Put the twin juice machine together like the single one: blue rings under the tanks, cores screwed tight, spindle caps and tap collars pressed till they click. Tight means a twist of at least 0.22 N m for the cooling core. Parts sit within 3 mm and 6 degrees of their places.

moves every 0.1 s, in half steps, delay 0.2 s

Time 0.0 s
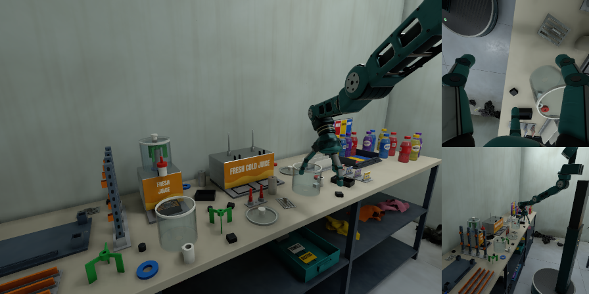C514 R599578436500600500486500599148t500416653i573542653m427542653e600495392

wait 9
R501498503502500501500
R501494522510494499500t500506500i495497500m505497500
R501486540518486497500t500512500i490494500m510494500
R506478544517472496500t500511500i490494500m510494500
R511474535511458493500t500509500i491495500m509495500
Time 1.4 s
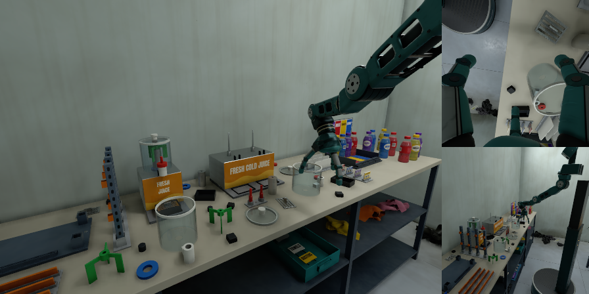C514 R600577439500600505483495598144t500419653i570540653m430540653e599496392

R513470529508450491500t500506500i491495500m509495500
R511470523506450490500t500505500i491495500m509495500
R512468519505450489500t500505500i491495500m509495500
R511464516505450489500t500507500i491495500m509495500
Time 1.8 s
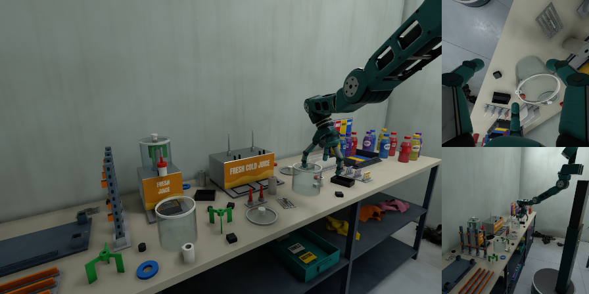C514 R602571447502599514452489587117t500432653i557533653m443533653e598498390

R511460512505450489500t500508500i491495500m509495500
R510454506505450489500t500508500i490494500m510494500
R510446499503450488500t500508500i490494500m510494500
R508440491501452487500t500508500i490494500m510494500
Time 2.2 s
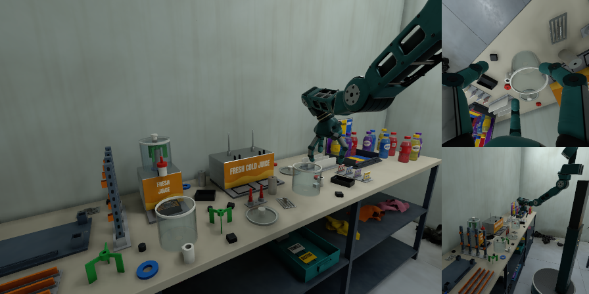C514 R605562451504598519422491562095t500440653i547527653m453527653e596503386

R507432485500454488500t500508500i490494500m510494500
R505430480500456488500t500509500i489494500m511494500
R505442477499462490500t500512500i489494500m511494500
R502460478498470492500t500512500i489493500m511493500
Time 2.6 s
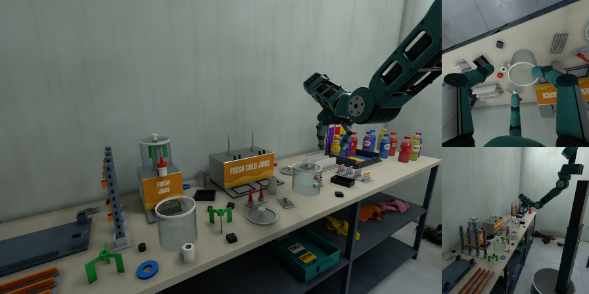C514 R606548448505598521405498531070t500450653i535520653m465520653e595510379

R501480487498482496500t500513499i495497499m505497499
R500496496t500513499i495497499m505497499
R500500500500500500500t500512500
Rt500509497i486492494m514492494
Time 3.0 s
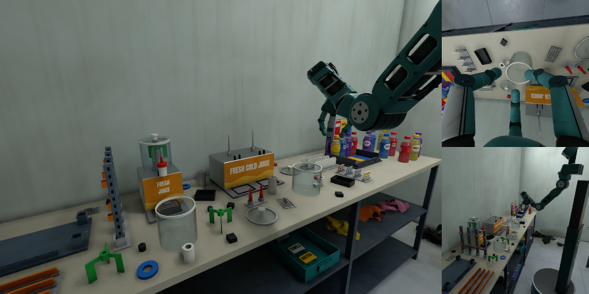C514 R607541444506597522401503512043t500465653i524514653m476514653e595513375

Rt500501500i499499500m501499500
Rt500504499i497498499m503498499 B502500503
Rt500516494i485491492m515491492 B506500512
Rt500500501i503502502m497502502 B511500525
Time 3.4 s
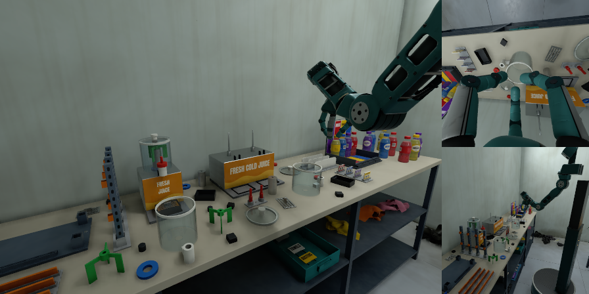C514 R607541444506597522401503513027t500474651i517510650m483510650e595513375

R497502505t500496502 B517501537
B523501547
B527501555
B531502563
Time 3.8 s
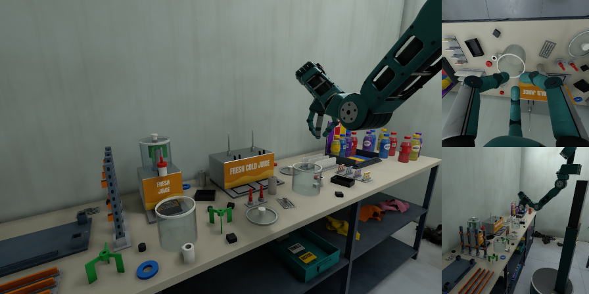C514 R594540450504597522400503504026t500477652i518510652m482510652e589513379

R497502500 B534502570
B536502573
R497500500 B536503575
B536503577
